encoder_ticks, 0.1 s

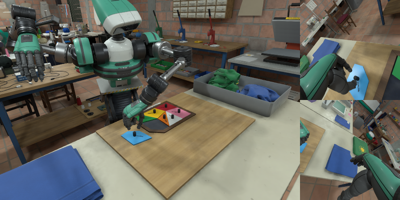R joints 52 110 -9 118 106 -77 24, 410 -376 315, 0 0 -100, 100 0 0, 96, tips 15 -12 123, 21 106 124, 4 106 125, -13 107 122, -28 104 102. L joints 101 13 -95 66 125 -65 -61, 533 -79 64, -1 0 -100, 26 97 0, 14, tips 15 -26 124, 15 -67 125, 6 -43 74, -10 -40 66, -21 -39 60. Torso joints 193. Camera 1166 -252 511, -83 33 -44, 38 92 -3
2640,3302,1949,3393,3255,1171,2322,96,15,-12,123,21,106,124,4,106,125,-13,107,122,-28,104,102,3199,2201,962,2802,3467,1314,1355,14,15,-26,124,15,-67,125,6,-43,74,-10,-40,66,-21,-39,60,193

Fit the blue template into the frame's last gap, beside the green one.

2640,3302,1949,3393,3255,1171,2322,96,15,-12,123,21,106,124,4,106,125,-13,107,122,-28,104,102,3196,2203,959,2806,3462,1321,1355,14,15,-26,124,15,-67,125,6,-43,74,-10,-40,66,-21,-39,59,193
